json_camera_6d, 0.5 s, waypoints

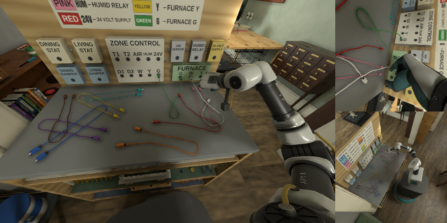R 207 -120 588, 30 3 95, -90 -31 30, 17, tips 15 24 124, 15 70 125, 6 43 74, -10 40 66, -22 39 60. Base. Head -17 39. Camera 1317, 4 -68 -74
{"arm": {"position": [0.207, -0.120, 0.588], "rotation": [-0.307, 0.949, 0.067, -0.902, -0.313, 0.299], "gripper": 0.017, "thumb": [0.015, 0.024, 0.124], "index": [0.015, 0.070, 0.125], "middle": [0.006, 0.043, 0.074], "ring": [-0.010, 0.040, 0.066], "little": [-0.022, 0.039, 0.060]}, "base": [0.000, 0.000, 0.000], "head": [-0.300, 0.682]}

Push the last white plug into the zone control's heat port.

{"arm": {"position": [0.228, -0.074, 0.635], "rotation": [-0.436, 0.896, 0.081, -0.830, -0.435, 0.349], "gripper": 0.017, "thumb": [0.015, 0.024, 0.124], "index": [0.015, 0.070, 0.125], "middle": [0.006, 0.043, 0.075], "ring": [-0.010, 0.040, 0.065], "little": [-0.021, 0.039, 0.060]}, "base": [0.000, 0.000, 0.000], "head": [-0.303, 0.682]}
